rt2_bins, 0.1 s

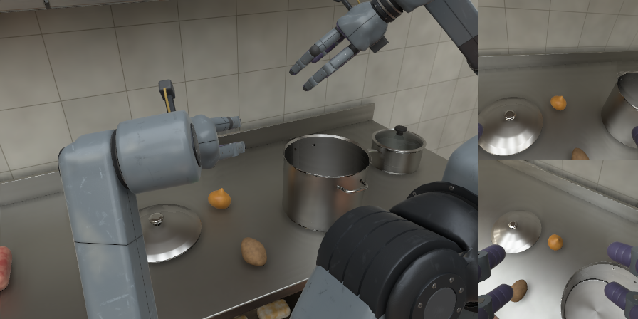R 570 -8 457, 55 42 -72, 58 -81 -3, 98, tips 22 -60 176, 22 57 176, -22 57 176, -22 -57 176. L 464 318 397, 84 -33 -43, -30 -95 12, 151, tips 22 88 176, 22 -88 176, -22 -88 176, -22 88 176. Camera -105 462 699, 80 -33 -50, -40 -92 -2

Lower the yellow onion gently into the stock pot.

0 138 138 115 124 134 124 110 128 135 128 128 117 127 128 117 127 128 139 127 128 128 128 128 128 128 0 128 128 128 128 128 128 128 128 128 128 128 128
